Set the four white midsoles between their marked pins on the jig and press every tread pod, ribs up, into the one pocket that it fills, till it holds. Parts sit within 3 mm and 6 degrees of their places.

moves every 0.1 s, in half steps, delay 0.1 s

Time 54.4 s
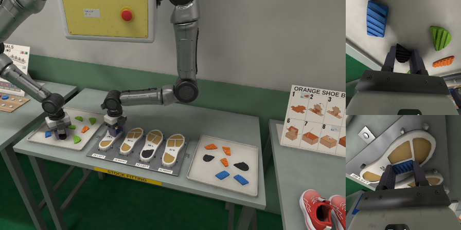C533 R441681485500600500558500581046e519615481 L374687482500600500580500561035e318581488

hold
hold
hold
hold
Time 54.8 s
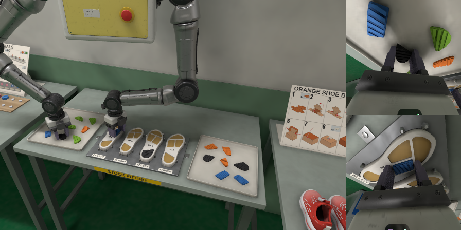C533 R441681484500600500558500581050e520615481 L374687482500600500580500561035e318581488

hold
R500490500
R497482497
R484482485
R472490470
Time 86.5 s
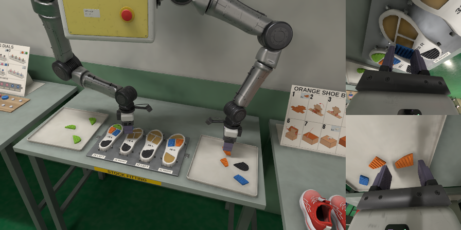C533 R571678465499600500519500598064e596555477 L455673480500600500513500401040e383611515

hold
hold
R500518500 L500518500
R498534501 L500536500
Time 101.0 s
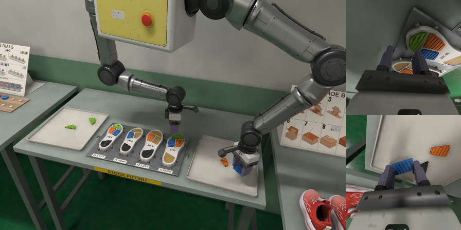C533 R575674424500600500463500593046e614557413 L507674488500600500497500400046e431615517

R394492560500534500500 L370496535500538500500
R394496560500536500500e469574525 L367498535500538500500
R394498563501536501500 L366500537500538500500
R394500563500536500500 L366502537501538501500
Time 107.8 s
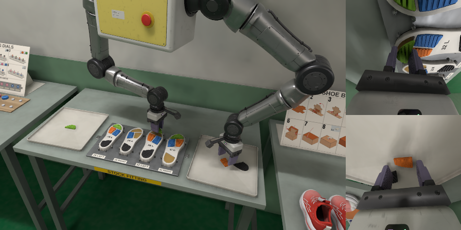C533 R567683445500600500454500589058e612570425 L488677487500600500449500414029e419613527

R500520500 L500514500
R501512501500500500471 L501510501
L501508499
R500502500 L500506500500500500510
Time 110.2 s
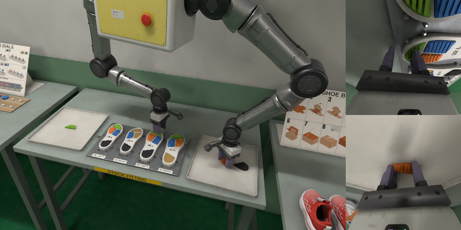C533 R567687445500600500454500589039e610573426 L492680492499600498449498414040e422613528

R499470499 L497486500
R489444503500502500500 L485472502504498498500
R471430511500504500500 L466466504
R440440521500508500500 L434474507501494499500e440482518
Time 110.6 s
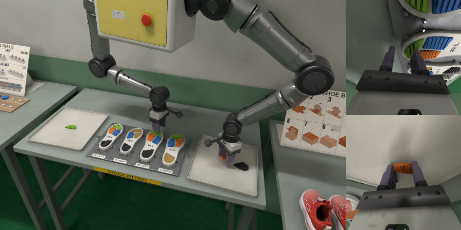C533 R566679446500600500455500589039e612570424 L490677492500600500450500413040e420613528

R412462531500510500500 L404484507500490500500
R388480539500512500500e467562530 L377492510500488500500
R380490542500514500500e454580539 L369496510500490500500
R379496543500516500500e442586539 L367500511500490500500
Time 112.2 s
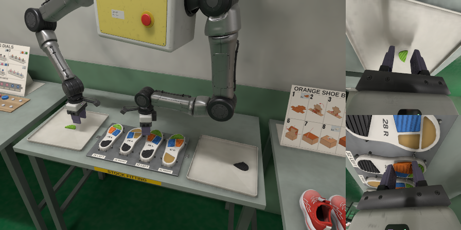C533 R474672478500600500493501600039e552614448 L389676500500600500480500402040e355566537

R455508516 L451516504500496500500
R480504507500502500500 L479510502
hold
R500500500
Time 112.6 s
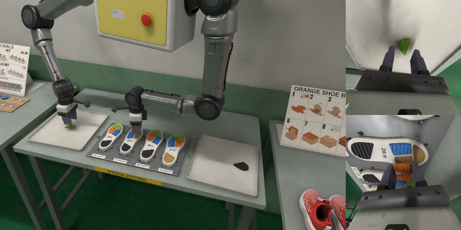C533 R465673481500600500496500600039e541616451 L379678501500600500482500402040e353563536

L500500500
R501502501 L500504500
R501514501 L500518500e509516502
R503526500 L503534500500502500500
R503528500 L504538501
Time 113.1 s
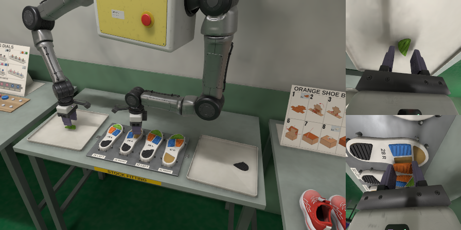C533 R466675481500600500496500600039e541616451 L379680501500600500482500402040e354564536

R503520500 L501532499
R500514500 L499520499
R499512501 L500512500500502500473
R499508501 L500506500
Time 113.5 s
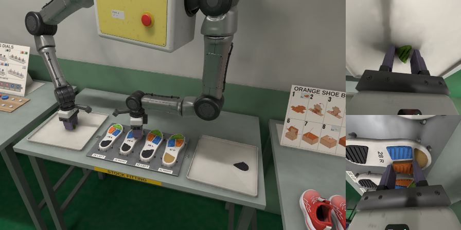C533 R466679481500600500496500600041e540616451 L379686501500600500481500402040e356569534

R500506500500500500510
R500502500500500500508
hold
hold
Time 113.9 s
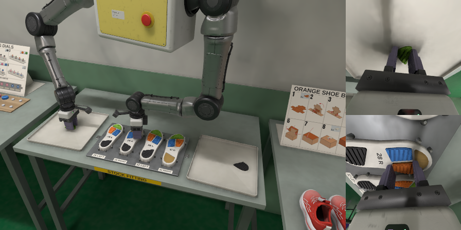C533 R466680481500600500496500600043e540616451 L379687501500600500480500402027e356570534

hold
hold
hold
R501494499
R501488496
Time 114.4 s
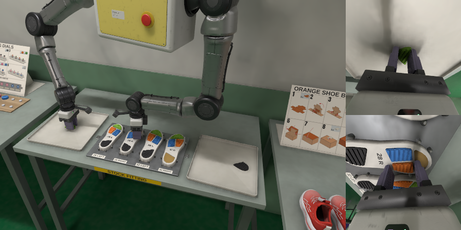C533 R466680481500600500496500600050e540616451 L379687501500600500480500402025e356570534

R503488479
R504494463
R504502463
R503508476 L500500500
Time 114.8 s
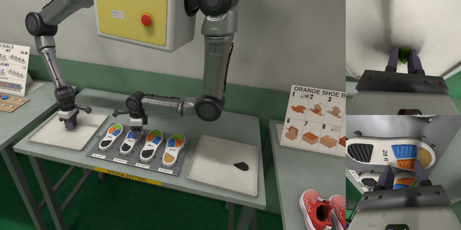C533 R467678477500600500496500600050e541616449 L379687501500600500480500402025e356570534

R501514490e501500501
R501518496
R500516500
R500518500
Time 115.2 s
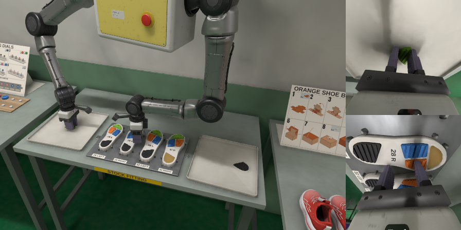C533 R467680474500600500496500600050e542616447 L379687501500600500480500402025e356570534

R500520500
hold
hold
R500500500 L499486501
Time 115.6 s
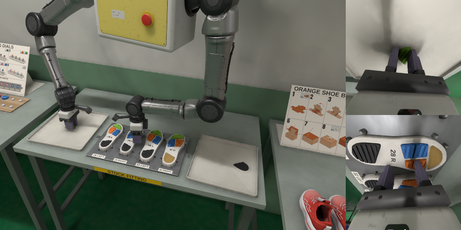C533 R467680474500600502497498600050e542616447 L380687501500600500480500402025e356570534

R503482500496500499508 L500470500
R515470498496502499500 L508444500500498500500
R535466491497506500500 L525430496
R570476480499514501500 L551438495500496500500
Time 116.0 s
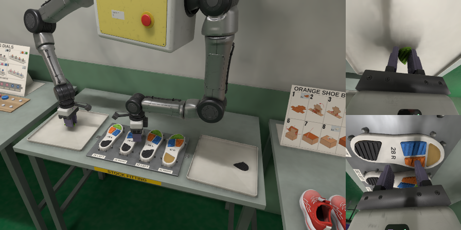C533 R468677474500600501497499600050e543616447 L380681501500600500481500402025e354566536

R601484470500520500500 L573460491500494500500
R627494462499526499500 L594480489499492499500
R637498460500528500500 L603492488499492499500
R641500461500530500500e618444443 L603496488500492500500
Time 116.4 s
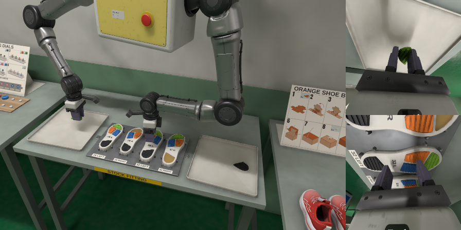C533 R486673468500600500510500600058e560612438 L393671499500600500485500401025e354564537

R641500461500528500500 L603498486500492500500e536560490
R641500461500528500500 L603500488500492500500e541564491
R640500460500528500500 L601502490500492500500e545564487
R638502459500530500500 L601500487500492500500e547564481
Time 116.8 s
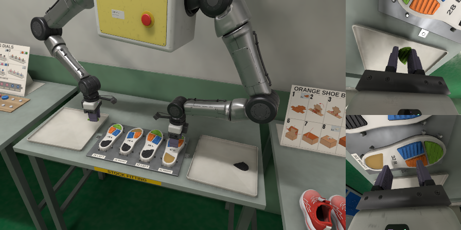C533 R515673461500600500530500595058e583599426 L414671497500600500490500400025e361576535

R637502460500528500500 L601500487500492500500e553564481
R637502460500528500500 L601502490500492500500
R641502461500528500500 L601502490500492500500
R640506460499528499500 L601502490500492500500
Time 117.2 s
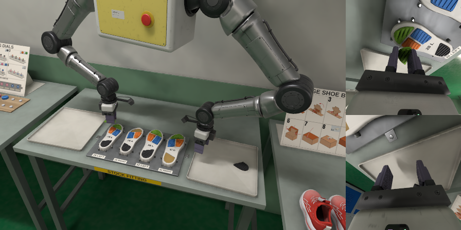C533 R543673452500600500549500587058e600581416 L435671495500600500496500400025e371589532

R638510461499528499500 L600504489500492500500
R630514465500528500500 L594506489500492500500
R617516467500524500500 L585508491500492500500
R585518475500518500500 L562508494e553532489
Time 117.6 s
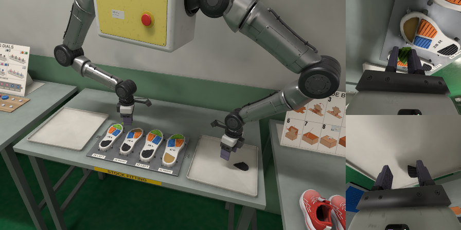C533 R572675444500600500565500576058e609565412 L455672492500600500502500400025e385601526

R552516485500512500500 L538508497
R521512495 L515506498
L504502498500498500500
hold
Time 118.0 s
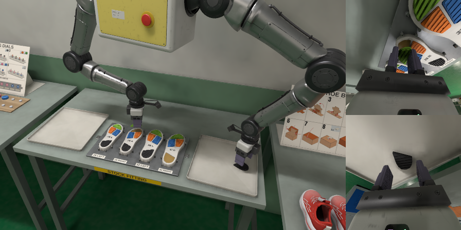C533 R584678441500600500572500569058e611561411 L465673491500600500504500400025e393606524

R500500500
R500502500 L500502500
R499516501 L497514500
R497532503 L497526500
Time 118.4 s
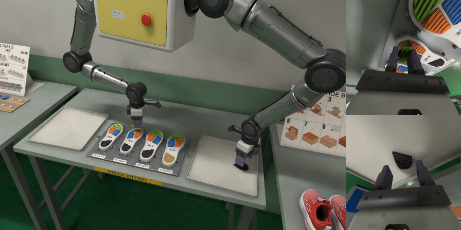C533 R584678441500600500572500569058e611561411 L465673491500600500505500400025e393606524

R497538503 L497528500
R500532500 L499522499
R501520499 L500516500
R500512500501500499472 L500512500
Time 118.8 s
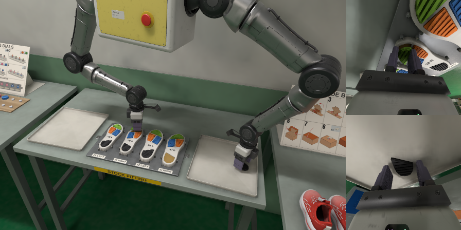C533 R584685441500600500572500569058e609566413 L464678491500600500505500400025e394606523

R500506500 L500508500
L500504500500500500510
L501502499500500500508
hold
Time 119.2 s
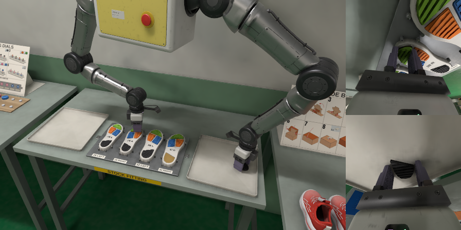C533 R584687441500600500572500569048e608568413 L464680491500600500505500400027e394606523

hold
hold
hold
hold
L500496500
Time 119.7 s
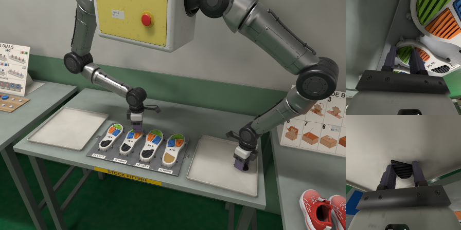C533 R584687441500600500572500569040e608568413 L464680491500600500505500400034e394606523

L500490503
R500500500 L498490514
L493494526
L493500526
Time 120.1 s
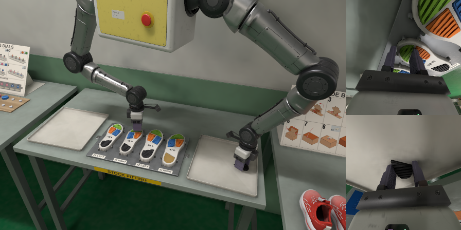C533 R584687441500600500572500569040e608568413 L464679493500600500505500400035e394606524

L495506517
L499514507
L500518503
L500516500
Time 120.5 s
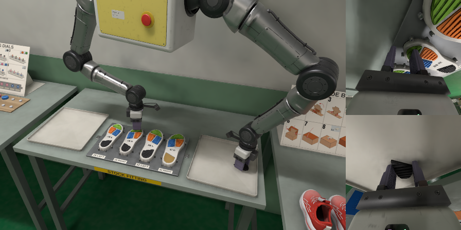C533 R584687441500600500572500569040e608568413 L463680496500600500505500400034e393605526

L500522500
hold
L501520501503500500500
hold
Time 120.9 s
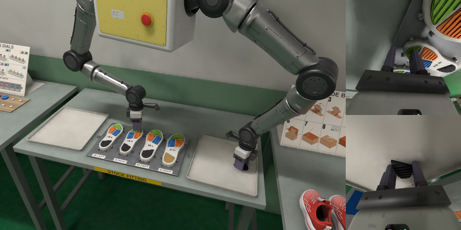C533 R584687441501600500572499569040e608568413 L463680496500600498504498400034e393605526

hold
R501486499 L501502501
R499470499 L500488500506500500540
R489444500499506501500 L500482500506500500540
R469430501499512501500 L497482500503500500540
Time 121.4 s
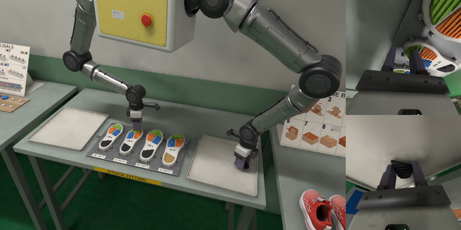C533 R584683441500600500572500569040e609566412 L463679496500600500504500400035e393605526

R438438503500522500500 L496482499500500500540
R408460503500532500500 L494478497500500500540e495494509
R384480505500540500500e473538488 L491474498500500500539
R377492507500544500500 L492472500
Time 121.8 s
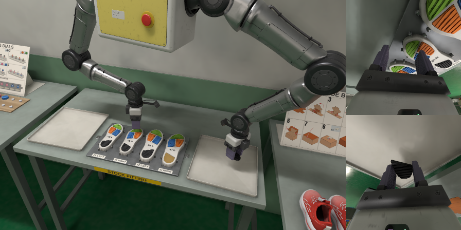C533 R570672441500600500584500555040e610561408 L462675496500600500504500400069e391604527

R374496507500546500500 L491472498
R373498506500546500500 L491472495
R373500506500546500500 L491472498
R374502507500544500500 L493470499500502500500
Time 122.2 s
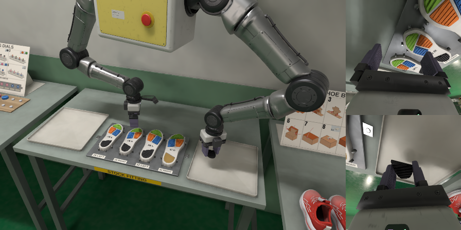C533 R544671443500600500597500525040e599574405 L461669495500600500504500400094e389602528

R374502507501544501500 L493470499
R374504507501544501500e400564482 L491470498
R381506505500542500500e399556486 L491474498
R395508505500538500500e403546490 L494476497
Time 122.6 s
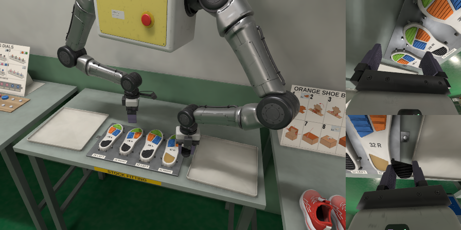C533 R519672444500600500600500494040e580588401 L459662495500600500503500400094e386601528

R424508503500528500500 L497482497
R453508501500518500500 L499490499
R480506501 L500496500
R493502502
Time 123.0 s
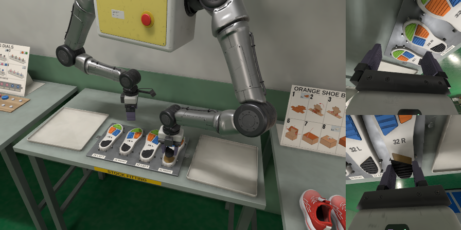C533 R504673445500600500597500476040e565595399 L458659495500600500503500400094e385600528

hold
hold
R501518499
R503536497
R503536497
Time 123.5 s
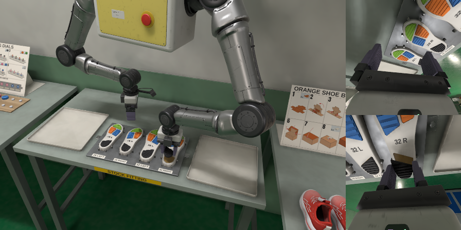C533 R504674445500600500597500476040e564596399 L458659495500600500503500400094e385600528

R501524499
R503514500
R501512501
R500512500
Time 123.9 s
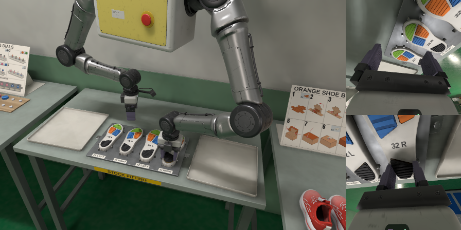C533 R504680444500600500597500476043e562597400 L458659495500600500503500400094e385600528

R500514500
R500516500
R500518500
hold
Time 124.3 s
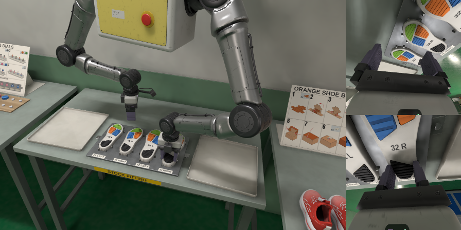C533 R505681444500600500597500476044e562597401 L459659495500600500503500400094e385600528

R500516500500500500510
R500508500500500500508
R500500500
R500498500
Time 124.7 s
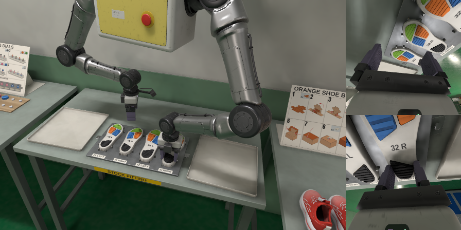C533 R505681444500600500597500476051e562597401 L458659495500600500503500400094e385600528

hold
hold
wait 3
R501490499
R506482497
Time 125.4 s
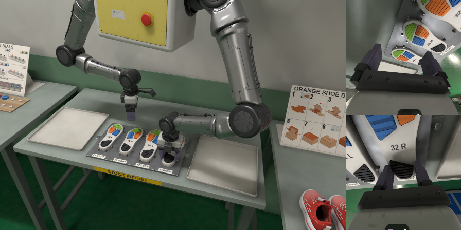C533 R505681444500600500597500476052e562597400 L458659495500600500503500400094e385600528

R519484491
R533492487e537484496
R533500487
R524508492
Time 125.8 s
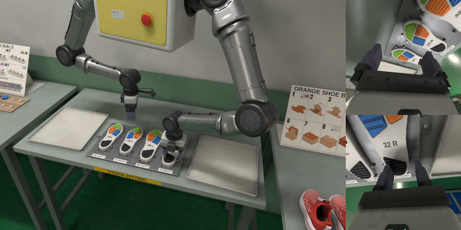C533 R509678442500600500597500476052e566595399 L458659495500600500503500400094e385600528

R508514494
R503518497
R500518500
R501520501
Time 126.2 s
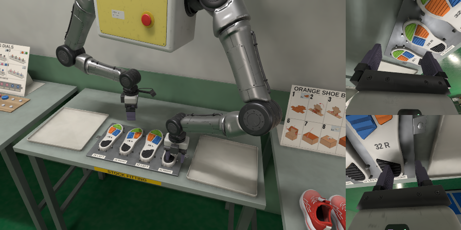C533 R511680441500600500597500476052e568594399 L458659494500600500503500400094e385600528

R501520501499500499500
hold
hold
R501500501
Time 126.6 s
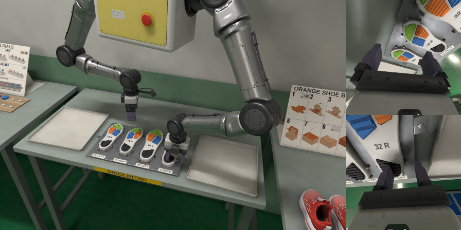C533 R511680441498600500597502476052e569594399 L459659494500600500503500400094e385600528

R501482501500500494540
R500468500498500496540
R501456499500500497540
R500432500499500499540
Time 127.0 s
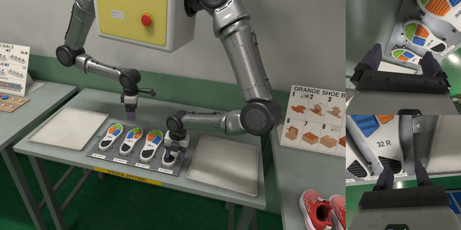C533 R511676441500600500597500476052e569593398 L458659495500600500503500400094e385600528

R500410500500500500540
R500420500e518478486
R501446499e514486494
R500476500
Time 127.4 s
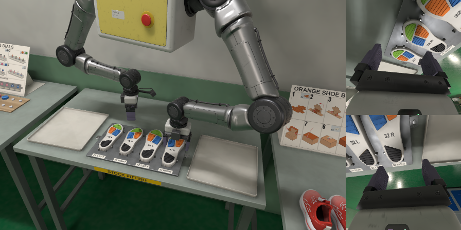C533 R511661441500600500597500476085e572588395 L458659494500600500503500400094e385600528

R499492499
hold
hold
hold
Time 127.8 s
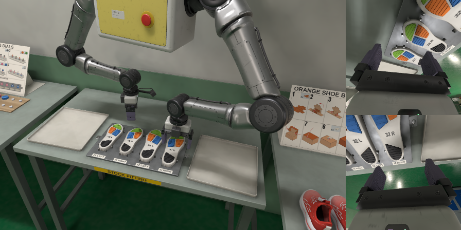C533 R511659441500600500597500476094e573588394 L458659495500600500503500400094e385600528

hold
hold
hold
hold
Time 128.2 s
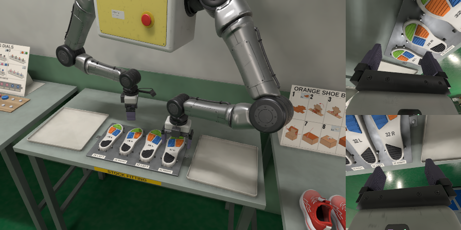C533 R511659441500600500597500476094e573588394 L458659495500600500503500400094e385600528

hold
hold
hold
hold
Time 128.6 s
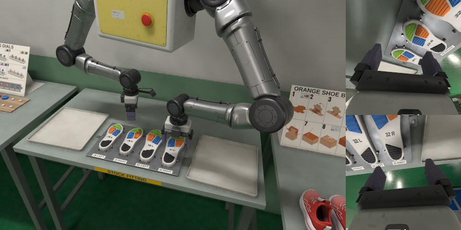C533 R511659441500600500597500476094e573588394 L458659495500600500503500400094e385600528

done
